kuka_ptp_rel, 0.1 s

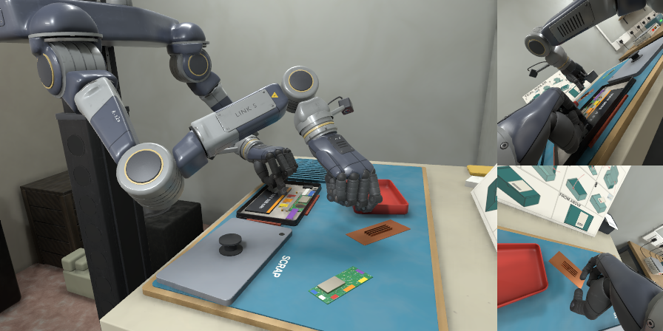R joints 15 56 -53 78 9 -97 64, 609 -139 884, 1 0 -100, 86 -52 1, 9, tips 17 29 105, 18 62 107, 6 43 72, -9 40 64, -21 39 58. L joints 59 37 -118 114 -30 -38 63, 447 -26 864, 55 -32 -77, -63 45 -64, 0, tips 20 -44 80, 17 -48 125, 6 -44 75, -10 -40 66, -22 -39 60. Torso joints 528. Base. Camera 683 -716 1140, -40 87 -28, 91 40 -5

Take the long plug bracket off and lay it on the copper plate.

R: PTP_REL {A1 3.04, A2 -2.16, A3 -1.74, A4 5.43, A5 1.60, A6 1.21, A7 -4.62}
R: GRIP(6.0)
R: SET_thumb({thumb_x 0.3, thumb_y -4.1, thumb_z -0.1})
R: SET_index({index_x 0.6, index_y -0.9, index_z -0.2})
L: PTP_REL {A1 -0.08, A2 0.02, A3 0.09, A4 0.00, A5 0.08, A6 -0.02, A7 -0.03}
